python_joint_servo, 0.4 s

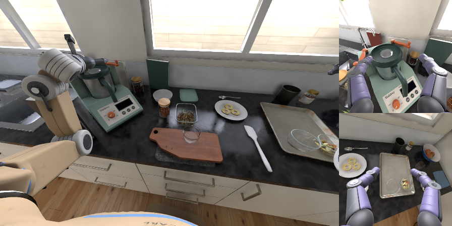R joints 69 19 5 84 -5 -102 77, 604 -479 408, 73 -30 -62, -14 -95 29, 71, tips 0 -45 146, 0 43 147. L joints 41 21 20 120 -48 -90 141, 525 499 379, 84 48 -26, 50 -87 0, 110, tips 0 63 146, 0 -63 147. Torso joints 586. Base. Head 14 43. Camera 98 21 561, 70 18 -69, 25 -97 0
right.servo_j([1.205, 0.326, 0.088, 1.472, -0.084, -1.785, 1.341])
right.gripper.move(0.071)
right.move_thumb(0.000, -0.045, 0.146)
right.move_index(0.000, 0.043, 0.147)
left.servo_j([0.714, 0.372, 0.354, 2.103, -0.842, -1.576, 2.453])
left.gripper.move(0.110)
left.move_thumb(0.000, 0.063, 0.146)
left.move_index(0.000, -0.063, 0.147)
torso.move(0.586)
base.move(0.000, 0.000, 0.000)
head.move(0.250, 0.752)

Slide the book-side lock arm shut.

right.servo_j([1.245, 0.278, 0.229, 1.408, -0.002, -1.862, 1.358])
right.gripper.move(0.072)
left.move_thumb(0.000, 0.064, 0.146)
head.move(0.247, 0.751)
